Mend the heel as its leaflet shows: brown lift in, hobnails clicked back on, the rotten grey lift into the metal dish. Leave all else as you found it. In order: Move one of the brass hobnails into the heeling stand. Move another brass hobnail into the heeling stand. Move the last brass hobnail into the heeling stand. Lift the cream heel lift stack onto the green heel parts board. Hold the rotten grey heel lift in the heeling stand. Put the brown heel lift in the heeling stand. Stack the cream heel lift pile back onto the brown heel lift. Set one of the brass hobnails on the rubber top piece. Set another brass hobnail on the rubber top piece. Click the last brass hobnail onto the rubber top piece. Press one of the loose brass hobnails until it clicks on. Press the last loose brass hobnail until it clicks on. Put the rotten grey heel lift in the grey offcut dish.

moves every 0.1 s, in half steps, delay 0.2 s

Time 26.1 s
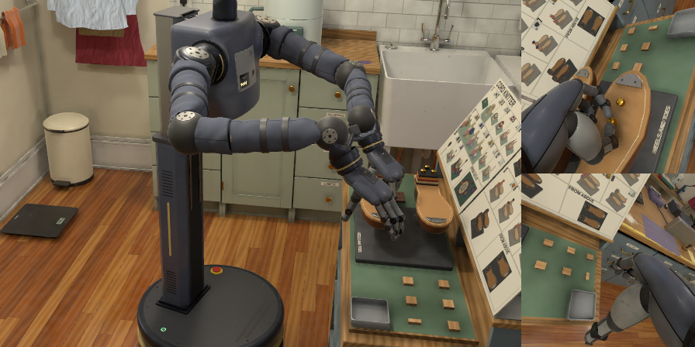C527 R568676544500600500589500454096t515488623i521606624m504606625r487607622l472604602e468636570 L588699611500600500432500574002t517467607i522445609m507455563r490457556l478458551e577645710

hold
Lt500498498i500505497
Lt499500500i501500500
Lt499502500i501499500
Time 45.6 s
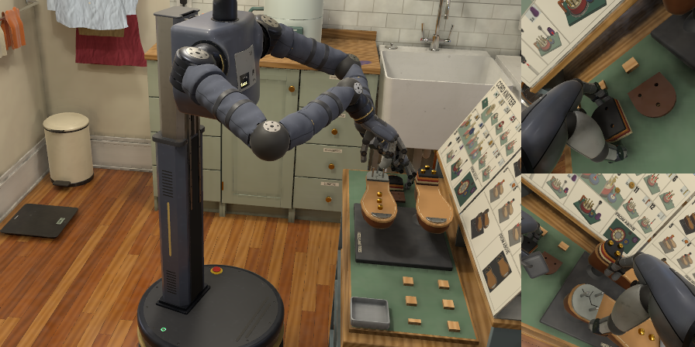C527 R592686646500600500599500487074t515503625i524591626m507592625r490540566l479539559e512650590 L616725691500600500401500512073t515498624i524409625m506410625r490459562l479461558e584657773

R497542499 L500466500r500500502
R499532498 L500470500r500500502
R500520500 L500480500
R500508500 L500490500
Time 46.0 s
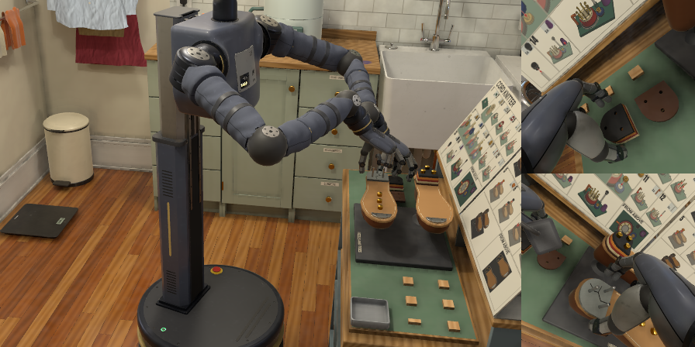C527 R592694645500600500599500487074t515503625i524591626m507592625r490540566l479539559e511653590 L616718691500600500401500512073t515498624i524409625m506410625r490459565l478461560e585653774

hold
hold
Rt500503500i500498500m500496500
Rt500511500i500490500m500488500
Rm500488500
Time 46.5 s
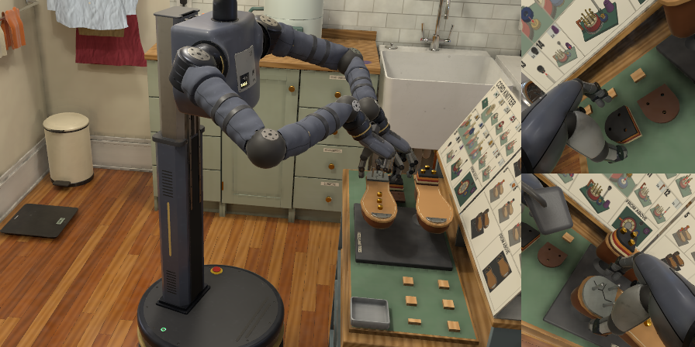C527 R592696645500600500599500487074t515503625i524591626m507592625r490540566l479539559e511654590 L616716691500600500401500512073t515498624i524409625m506410625r490459565l478461560e585652774

Rt500509500i500491500m500495500
Rt500497500i500497500
Rt500503499i500499499m499497499r500500499
Rt501513498i499495499m499492498r500500497l500500498
